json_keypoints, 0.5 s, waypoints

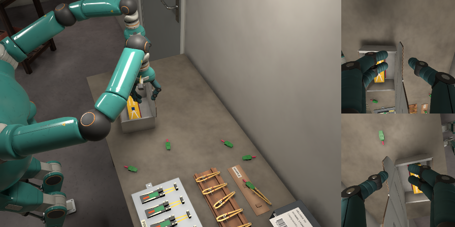R 594 -139 223, 5 -1 -100, -95 30 -5, 35, tips 0 -27 145, 12 25 146, -12 26 146. L 649 145 225, 10 -1 -100, 99 -12 10, 36, tips 0 27 145, 12 -26 146, -12 -26 146. Base. Camera 403 -938 986, 24 65 -72, 94 -35 -1
{"right": {"points": [588.2, -136.9, 343.3, 620.4, -146.9, 224.9, 568.1, -130.3, 222.0], "thumb": [0.0, -26.6, 145.1], "index": [11.5, 25.2, 146.2], "middle": [-11.5, 25.8, 146.2]}, "left": {"points": [637.7, 146.1, 344.0, 676.8, 141.7, 227.3, 621.8, 148.4, 221.9], "thumb": [0.0, 26.9, 145.2], "index": [11.5, -25.9, 146.1], "middle": [-11.5, -25.8, 146.2]}, "base": [0.0, 0.0, 0.000]}

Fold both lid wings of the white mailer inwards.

{"right": {"points": [609.7, -134.0, 345.3, 649.1, -139.9, 228.8, 594.6, -133.2, 223.1], "thumb": [0.0, -26.9, 145.2], "index": [11.5, 25.5, 146.2], "middle": [-11.5, 25.4, 146.3]}, "left": {"points": [645.5, 138.6, 343.9, 685.1, 134.2, 227.3, 630.2, 141.0, 221.7], "thumb": [0.0, 26.4, 145.3], "index": [11.5, -25.2, 146.1], "middle": [-11.5, -25.1, 146.1]}, "base": [-0.1, 0.0, 0.000]}
